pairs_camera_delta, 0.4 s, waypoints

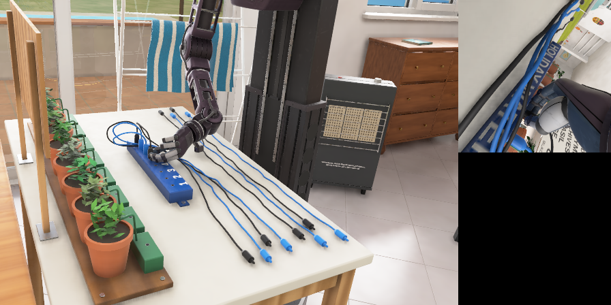R -200 5 1164, -96 24 -15, 24 45 -86, 7, tips 12 29 104, 20 48 105, 7 49 105, -8 36 47, -18 35 43. Base. Camera 536, 9 -91 -40

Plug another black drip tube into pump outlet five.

position x=-2 y=+0 z=+1 rotation rx=+0.3 ry=+0.1 rz=+0.1 grip=+1 thumb thumb_x=+0 thumb_y=-2 thumb_z=+0 index index_x=+1 index_y=+1 index_z=+0 middle middle_x=-1 middle_y=+2 middle_z=+0 ring ring_x=+0 ring_y=+0 ring_z=+0 little little_x=+0 little_y=+0 little_z=+0 | base forward=+0 left=+0 turn_left=+0.0
